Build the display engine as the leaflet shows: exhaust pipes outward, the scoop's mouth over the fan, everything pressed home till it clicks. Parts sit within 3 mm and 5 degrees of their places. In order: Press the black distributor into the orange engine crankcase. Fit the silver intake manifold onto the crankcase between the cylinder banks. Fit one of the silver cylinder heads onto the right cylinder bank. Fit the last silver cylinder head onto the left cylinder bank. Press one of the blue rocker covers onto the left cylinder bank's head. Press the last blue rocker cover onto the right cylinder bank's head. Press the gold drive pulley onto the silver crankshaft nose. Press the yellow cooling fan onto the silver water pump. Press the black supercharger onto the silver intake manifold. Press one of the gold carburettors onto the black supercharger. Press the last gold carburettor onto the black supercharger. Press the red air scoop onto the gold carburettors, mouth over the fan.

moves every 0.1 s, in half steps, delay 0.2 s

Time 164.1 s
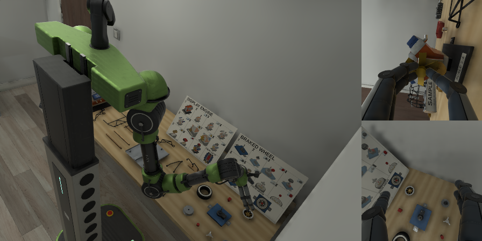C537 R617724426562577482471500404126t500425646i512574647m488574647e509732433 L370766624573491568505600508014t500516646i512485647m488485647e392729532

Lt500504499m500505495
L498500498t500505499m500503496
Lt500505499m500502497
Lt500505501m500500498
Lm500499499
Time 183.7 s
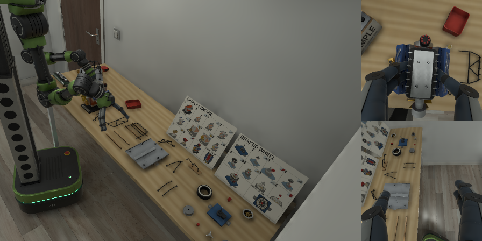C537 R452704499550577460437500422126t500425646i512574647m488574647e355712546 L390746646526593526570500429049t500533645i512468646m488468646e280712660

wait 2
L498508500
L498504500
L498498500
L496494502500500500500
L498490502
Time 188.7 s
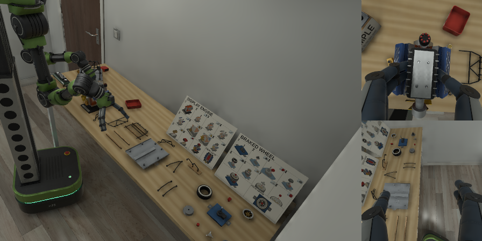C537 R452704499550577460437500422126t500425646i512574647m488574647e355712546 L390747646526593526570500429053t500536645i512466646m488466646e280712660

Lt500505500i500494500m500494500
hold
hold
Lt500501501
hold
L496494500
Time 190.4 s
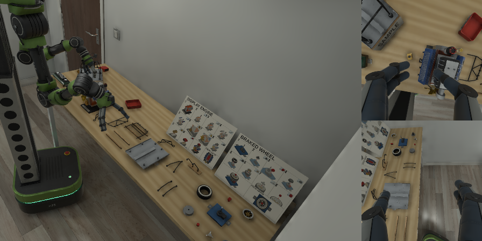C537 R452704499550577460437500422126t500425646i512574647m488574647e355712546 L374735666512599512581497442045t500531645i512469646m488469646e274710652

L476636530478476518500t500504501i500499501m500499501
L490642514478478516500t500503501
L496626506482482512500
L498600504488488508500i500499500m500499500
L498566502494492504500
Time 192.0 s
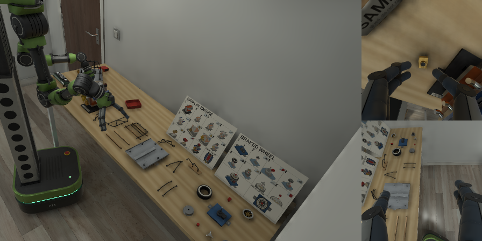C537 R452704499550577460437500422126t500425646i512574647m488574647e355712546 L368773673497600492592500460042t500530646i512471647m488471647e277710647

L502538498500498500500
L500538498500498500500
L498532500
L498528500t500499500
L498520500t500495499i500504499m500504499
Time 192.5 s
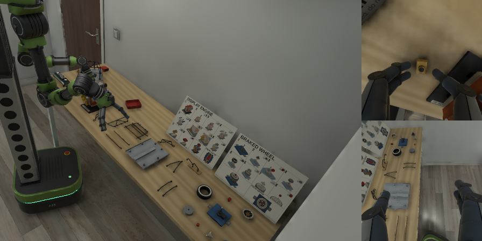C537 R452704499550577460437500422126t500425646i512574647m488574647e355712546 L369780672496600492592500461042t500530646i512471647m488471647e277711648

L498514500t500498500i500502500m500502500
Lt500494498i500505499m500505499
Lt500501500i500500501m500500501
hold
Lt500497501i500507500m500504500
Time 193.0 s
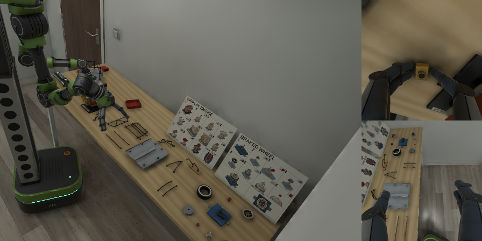C537 R452704499550577460437500422126t500425646i512574647m488574647e355712546 L369785672496600492592500461035t500526645i512474646m488474646e278711648

Lt500494501i500505500
Lt500496500i500505500m500506500
Lt500495500i500505500m500505500
Lt500496500i500505500m500505500
Lt500499500i500501500m500501500
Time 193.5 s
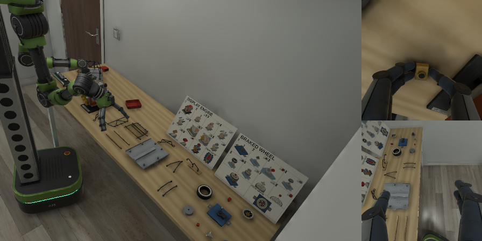C537 R452704499550577460437500422126t500425646i512574647m488574647e355712546 L369784672496600492592500461026t500522646i512479647m488479647e278711648

Lt500494498i500504499m500504499
Lt500488495i500509497m500509497
Lt500483493i500513495m500513495
Lt500485494m500513495
L498496500i500513496m500514495
L498492500
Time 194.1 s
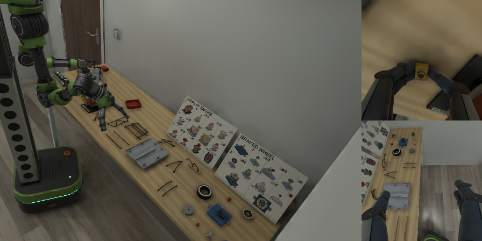C537 R452704499550577460437500422126t500425646i512574647m488574647e355712546 L369785672496600492592500461019t500518644i512482646m488482646e278711648

L498482500
L498472500
L498464500
L498460500
L498462500
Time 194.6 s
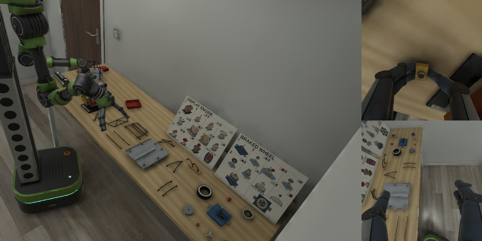C537 R452704499550577460437500422126t500425646i512574647m488574647e355712546 L369781672497600492592500461019t500518644i512482646m488482646e277711648

L498468500
L498476500
hold
hold
hold
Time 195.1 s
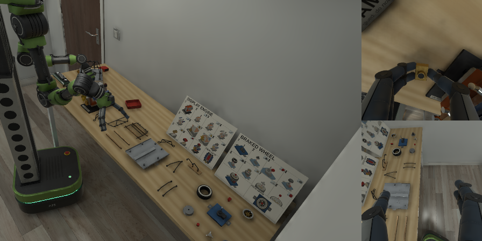C537 R452704499550577460437500422126t500425646i512574647m488574647e355712546 L369775672497600492592500461019t500518644i512482646m488482646e277711647

hold
L498488502504504500500t500493498i500506498m500507498
L498476506508510498500t500499500i500501500m500501500
L500462514520524494500t500499500i500501500m500501500
L502454526530538490500t500499500
L508448540540550488500t500492497i500507498m500507498
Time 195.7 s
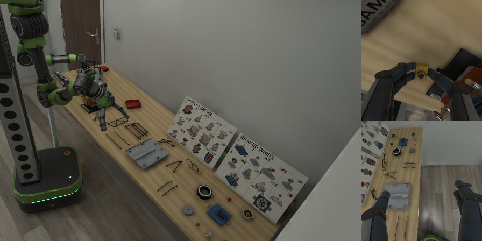C537 R452704499550577460437500422126t500425646i512574647m488574647e355712546 L369772673497600495591501458021t500519645i512481646m488481647e276710647

L516442554546558486500t500486494i500512496m500512496
L526438566550562486500t500484493i500513495m500514495
L534436576550564486500i500513495
L542432578550564488500
L546428576548564488500
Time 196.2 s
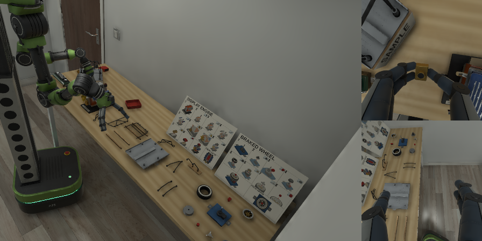C537 R452704499550577460437500422126t500425646i512574647m488574647e355712546 L373760684511596526568512427019t500517644i512482646m488482646e277711648

L548426562548566488500
L546424548548566488500
L544424534548566490500
L542422524548566490500
L540422516548566490500
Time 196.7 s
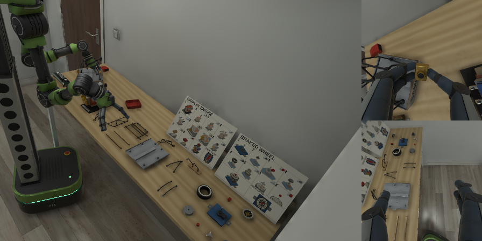C537 R452704499550577460437500422126t500425646i512574647m488574647e355712546 L383745698535582545533534412019t500517644i512482646m488482646e282712649

L540422510548566492500
L540424502546566492500
L538424496546568494500
L534426488546568494500
L530428482546568496500
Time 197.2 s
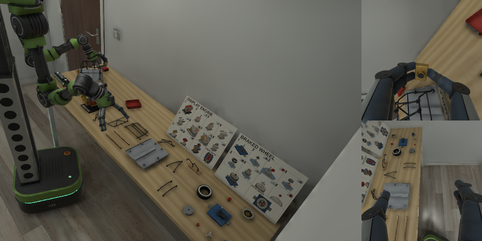C537 R452704499550577460437500422126t500425646i512574647m488574647e355712546 L394726701567559545490567426019t500517644i512482646m488482646e288713652

L528432476546568496500
L524434472546568496500
L520438468546568496500
L516444466542564498500
L510462476530544500500
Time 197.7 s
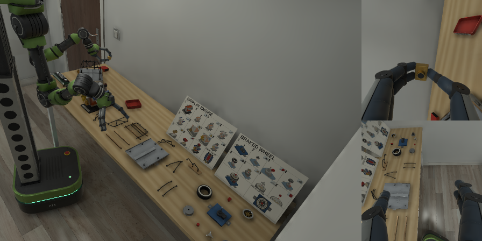C537 R452704499550577460437500422126t500425646i512574647m488574647e355712546 L401712697585546526465586462019t500517644i512482646m488482646e292713654

L504480486516524500500
hold
hold
hold
L500484486516520496500
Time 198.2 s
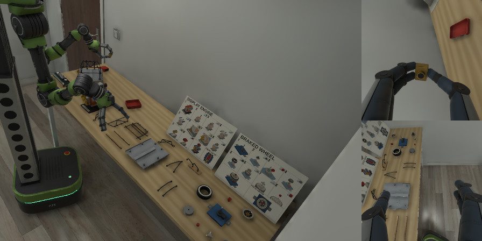C537 R452704499550577460437500422126t500425646i512574647m488574647e355712546 L404705691591542507459591492019t500517644i512482646m488482646e296713656

L506470470534542492500
L510464452546560492500
L512470442550564496500t500486495i500513495m500514495
L512488434548566504500
L512504428548566510500
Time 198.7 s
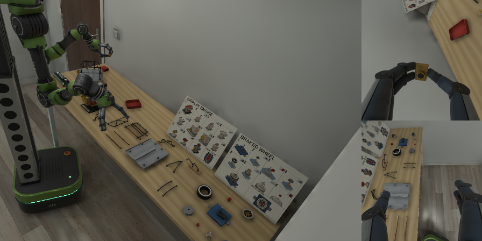C537 R452704499550577460437500422126t500425646i512574647m488574647e355712546 L405700686592539492463591519019t500517644i512482646m488482646e297713657

L508520426546566514500
L502528426544566516500
L496536430544566518500
L490540434546566516500
L486544440546566514500
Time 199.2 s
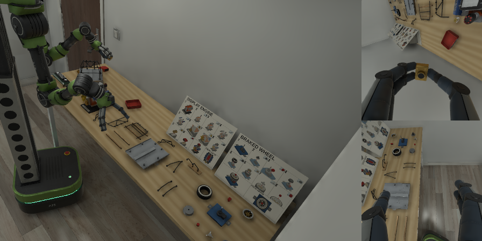C537 R452704499550577460437500422126t500425646i512574647m488574647e355712546 L407702671579552468476575561019t500518644i512482646m488482646e302713658

L482546444546566514500
L478548450546566514500
L474548458548564516500
L466550470548564516500
L460552480548564518500
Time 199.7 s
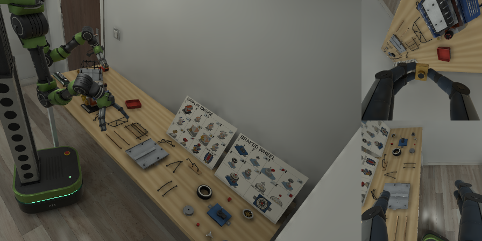C537 R452704499550577460437500422126t500425646i512574647m488574647e355712546 L403714656549576457511544589019t500518644i512482646m488482646e304713657

L460552486548564518500
L466550488548562520500
L478550488548560520500
L488550486546556520500
L496546486538546518500
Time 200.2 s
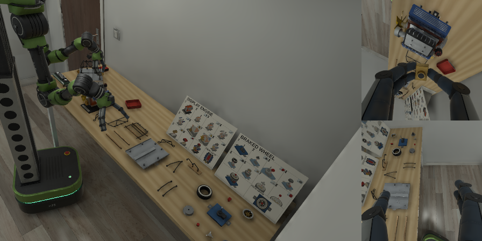C537 R452704499550577460437500422126t500425646i512574647m488574647e355712546 L396724652521593470546518587019t500518644i512482646m488482646e302713657

L500542488528532512500
L500534494514518506500
L498526498506508502500
L496516502
hold
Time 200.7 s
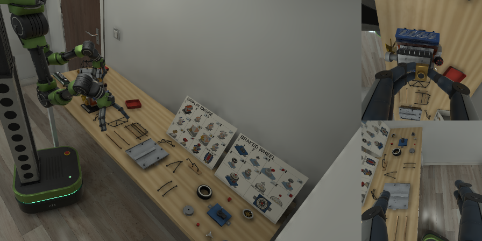C537 R452704499550577460437500422126t500425646i512574647m488574647e355712546 L395735650503600492571504570019t500518644i512482646m488482646e302713656

hold
L498500500
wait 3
L496502500
L496506498
hold
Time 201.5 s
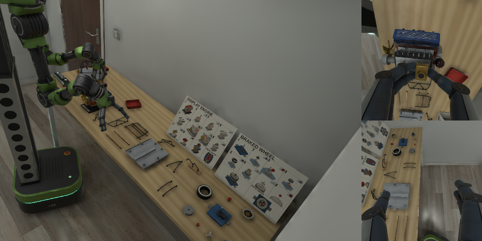C537 R452704499550577460437500422126t500425646i512574647m488574647e355712546 L395737650503600492571503570019t500518644i512482646m488482646e302713656

L498506500
L498506500
L498506502
L496508500
L496510502
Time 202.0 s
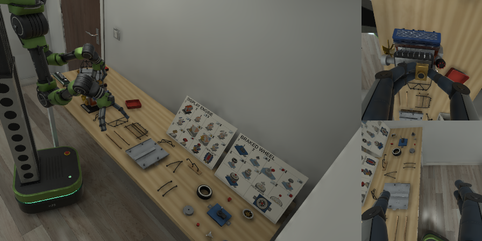C537 R452704499550577460437500422126t500425646i512574647m488574647e355712546 L395738650503600492571503570019t500518644i512482646m488482646e301713656

L496514500
L498516502
L496516502500500502500
hold
hold
L496512500
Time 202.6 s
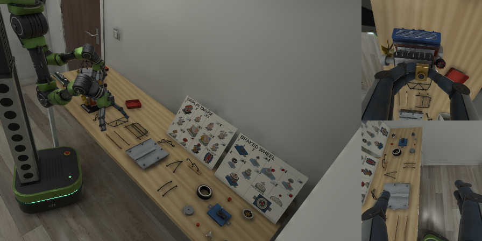C537 R452704498550577460437500422126t500425646i512574647m488574647e355712546 L395739650503600492571503570019t500518644i512482645m488482646e301713656

L496508500
L496502502500500500500
L498498502
L498494502
L498492500
L496492500
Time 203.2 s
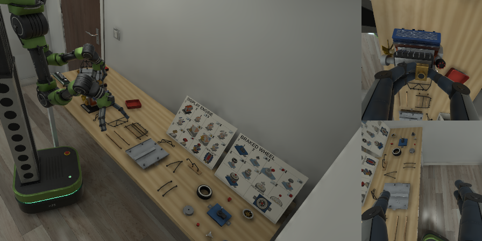C537 R452704499550577460437500422126t500425646i512574647m488574647e355712546 L395738650503600492571503570019t500518644i512482646m488482646e301713656

L496494500
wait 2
L498500502
L496502502
L496504502
L496504500
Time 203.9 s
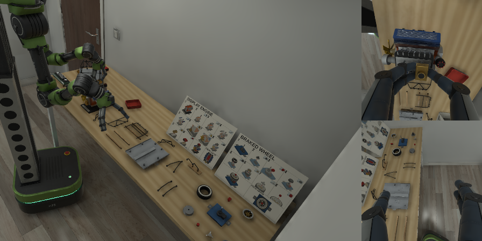C537 R452704499550577460437500422126t500425646i512574647m488574647e355712546 L395737650503600492571503570019t500518644i512482646m488482646e302713656

L496506500
L498506500
L498508502
L498510502
L498512502
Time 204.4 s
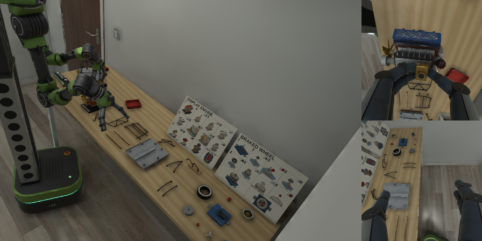C537 R452704499550577460437500422126t500425646i512574647m488574647e355712546 L395738650503600492571503570019t500518644i512482646m488482646e301713656

L498514502
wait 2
L498510502
L498506502
L498502502
L498496502
L498494502
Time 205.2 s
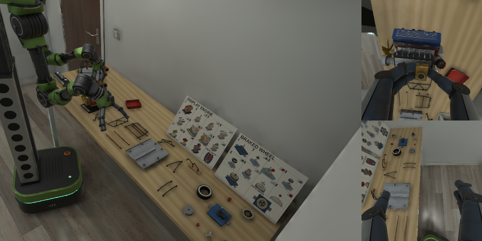C537 R452704499550577460437500422126t500425646i512574647m488574647e355712546 L395739650503600492571503570019t500518644i512482646m488482646e301713656

L498492500500500498500
L498492500
L496492500
hold
hold
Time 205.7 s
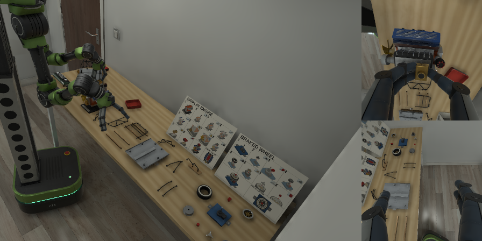C537 R452704499550577460437500422126t500425646i512574647m488574647e355712546 L395737650504600492571503570019t500518644i512482646m488482646e301713656

hold
L498504500
L498506500500500502500
L498508500
L498506500
L498506500
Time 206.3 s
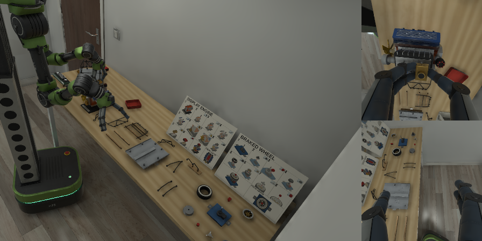C537 R452704499550577460437500422126t500425646i512574647m488574647e355712546 L395738650503600492571503570019t500518644i512482646m488482646e302713656

L498506500
L496508500
L496510500
L496514500
L496516500
L496516502
hold
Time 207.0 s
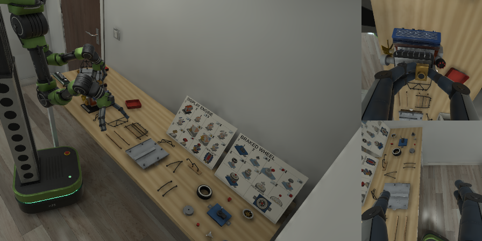C537 R452704499550577460437500422126t500425646i512574647m488574647e355712546 L395739649503600493571503570019t500518644i512482645m488482646e301713656

hold
L498512500
L498508500
L498504500
L498498502500500500500
L498494500
L498492500
L498492500
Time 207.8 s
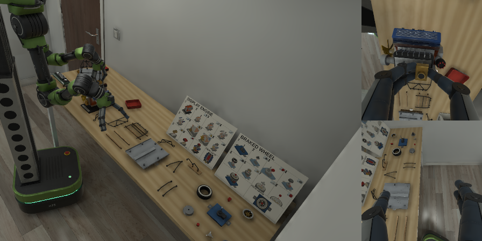C537 R452704499550577460437500422126t500425646i512574647m488574647e355712546 L395738650503600492571503570019t500518644i512482646m488482646e302713656

hold
hold
hold
hold
L496500502
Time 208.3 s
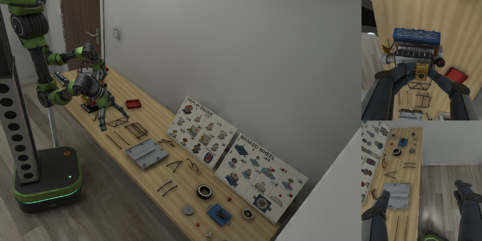C537 R452704499550577460437500422126t500425646i512574647m488574647e355712546 L395737649503600493571503570019t500518644i512482646m488482646e302713656

L492502504
L492504504
L494506504
L496506502
L496506502
L498506500
L498508500
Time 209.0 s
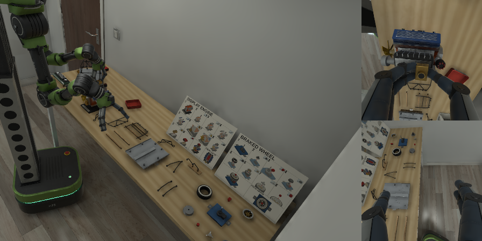C537 R452704499550577460437500422126t500425646i512574647m488574647e355712546 L394739650503600493571503570019t500518644i512482646m488482646e301713656

L498508500
L498508502
hold
hold
hold
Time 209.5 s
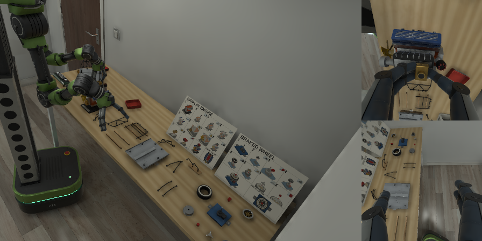C537 R452704499550577460437500422126t500425646i512574647m488574647e355712546 L394740650503600493571503570019t500518644i512482646m488482646e300713656

L498510502t500482492i500515495m500515494
L498514502t500476489i500519493m500519492
L498518502i500520493m500520492
L498524502i500521492m500521492
L498526502t500477489
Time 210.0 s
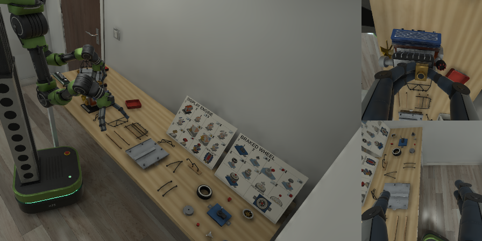C537 R452704499550577460437500422126t500425646i512574647m488574647e355712546 L395740650503600493571503570018t500517644i512482646m488482646e300713656

L498528502t500476489i500520493m500520492
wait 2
L498512502
L498500500
L498494502
L498490500
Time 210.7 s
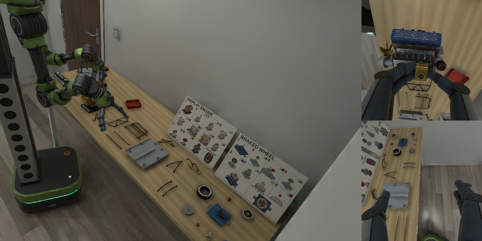C537 R452704498550577460437501422126t500425646i512574647m488574647e355712546 L394740650503600493571503570018t500517644i512482645m488482646e301713656

L498490500
hold
hold
hold
hold
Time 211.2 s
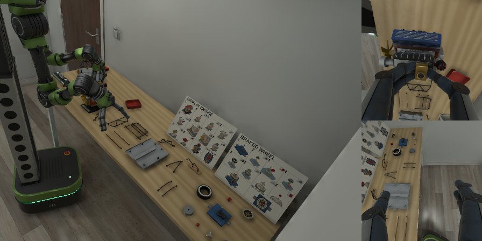C537 R452704499550577460437500422126t500425646i512574647m488574647e355712546 L394740650502600493571504570018t500517644i512482646m488482646e301713656

L498494500t500481492i500517494m500517494
L498498500t500487495i500511496m500511496
Lt500496499i500504499m500504499
Lt500501500i500499500m500499500
Lt500502500i500498500m500498500
Lt500502500i500497500m500497500
Lt500503500i500496500m500496500
Lt500507500i500494500m500494500
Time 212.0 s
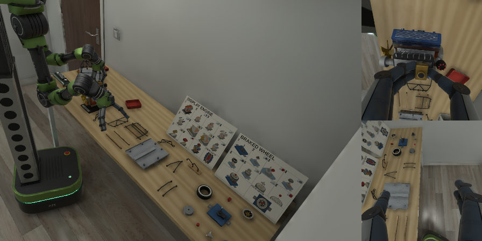C537 R452704499550577460437500422126t500425646i512574647m488574647e355712546 L395739650503600493571503570024t500520645i512479646m488479647e301713656

L496500502
hold
Lt500503501
hold
L498492502
L496482502498500500500
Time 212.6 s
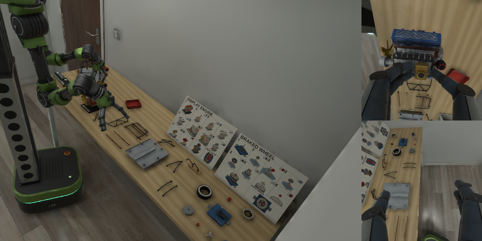C537 R452704499550577460437500422126t500425646i512574647m488574647e355712546 L395739650503600493571503570037t500528646i512474647m488474647e301713656

L492468510496494498500
L488458520490486494500t500503500i500496500m500496500
L488458536478466488500t500506500i500493500m500493500
L492464550466448482500
L508472556460436480500
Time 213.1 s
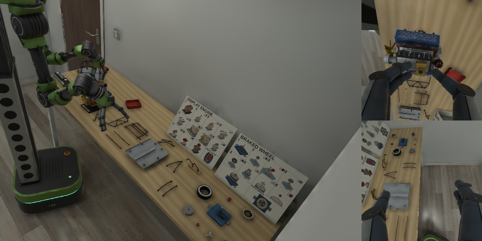C537 R452704499550577460437500422126t500425646i512574647m488574647e355712546 L394733653507599487565505576043t500531646i512471647m488470647e300713657

L526478554458432478500
L546480552458430478500
L560480552460428478500
L566476560460428476500
L562474568462428476500
